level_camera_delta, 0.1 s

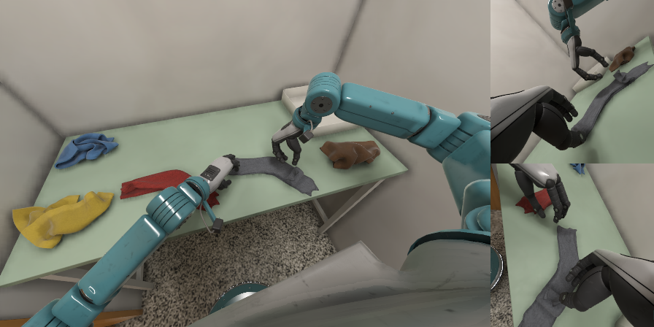R 134 422 343, 28 93 -24, -71 37 60, 23, tips 15 28 124, 21 66 125, 4 66 125. L -42 441 300, 23 86 44, -40 50 -77, 30, tips 15 -24 124, 21 -69 125, 4 -69 125. Base. Head -22 52. Camera 1306, 0 79 62, 100 0 0

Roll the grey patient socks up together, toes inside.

R504501498501500502501t500499500i500500500m500501500 L500500500500500500501t500500500i500499500m500500500 B500500500 E501500
